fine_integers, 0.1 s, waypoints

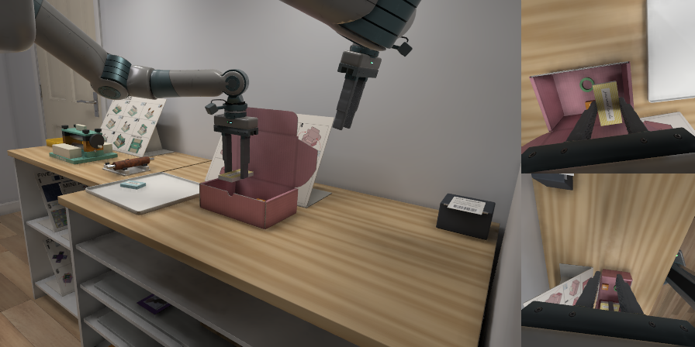R 740 -229 276, -2 21 -98, -99 -11 0, 37. L 661 64 104, 5 1 -100, -11 99 0, 51. Base. Camera -37 -671 375, 71 65 -26, 68 -73 4
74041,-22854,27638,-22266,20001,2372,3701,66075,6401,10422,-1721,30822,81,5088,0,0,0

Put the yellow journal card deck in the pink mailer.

74009,-22774,27688,-22184,20100,2339,3716,66250,6346,6027,-1788,30808,79,4102,-7,-19,7
